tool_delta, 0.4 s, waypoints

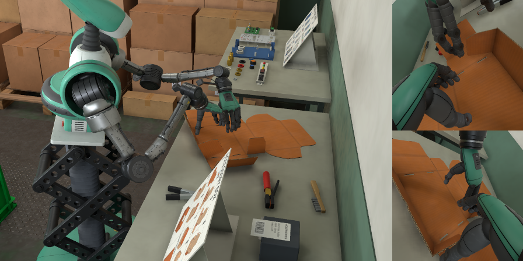R 61 860 1549, 1 100 2, 72 -2 70, 96, tips 15 -12 123, 22 106 124, 4 106 126, -12 107 122, -27 101 104. L 137 910 1657, 1 100 -3, -30 3 95, 69, tips 15 -5 124, 21 -88 125, 4 -89 125, -12 -90 122, -27 -92 108. Base. Camera 993, 1 49 87, 100 -2 0

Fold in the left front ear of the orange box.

R495514499501501458500t500500500i500500500m500500500r500499500l499503498 L499602479500501500499t500500500i500501500m500501500r500501500l500501501 B500500500
